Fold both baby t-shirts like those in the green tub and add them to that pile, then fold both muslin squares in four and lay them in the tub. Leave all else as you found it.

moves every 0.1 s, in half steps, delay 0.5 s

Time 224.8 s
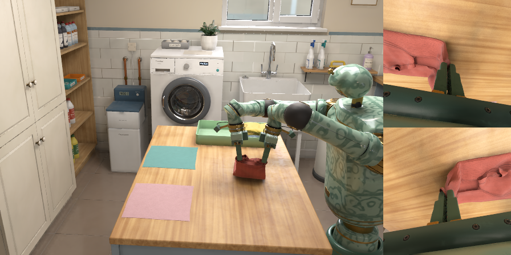C521 R556673597515598487516510598003e594633657 L581674590481598493484490402004e592597526

B496464500
B496457500
B496455500
B496456499
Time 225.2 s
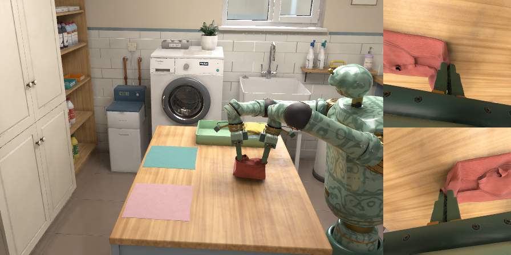C521 R557673600516598487515510598003e594633660 L581674594482598493484490402004e592597528

B496462499
B497472500
B499485500
hold
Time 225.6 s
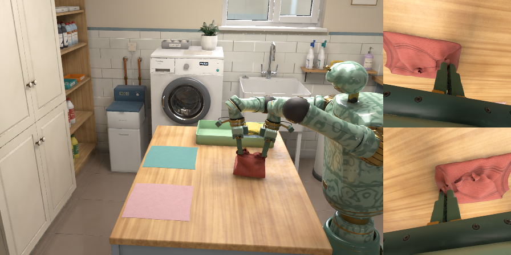C521 R559673617515598487516511598003e597633678 L584674611481598493484490402004e595597546

hold
hold
hold
hold
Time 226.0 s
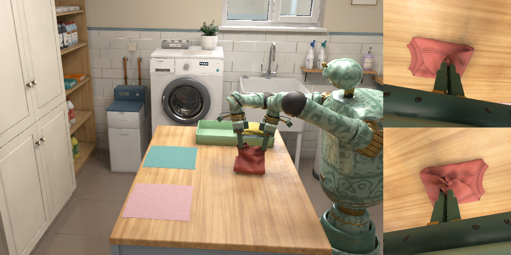C521 R561673630515598486516511598003e599633690 L586674624481598492484489402004e597597558

hold
hold
hold
R502500502 L502500502
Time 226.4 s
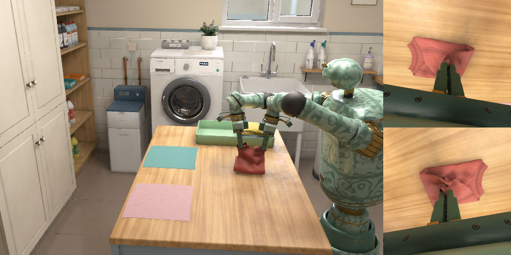C521 R561673630515598487516511598003e599633690 L586674623481598493484490402004e597597558

R503506510496500500500 L503506510496500500500
R503512520492500501500 L503514520492500501500
R506522532486500503500 L506524532486500503500
R506532538482500503500 L508532538482500503500
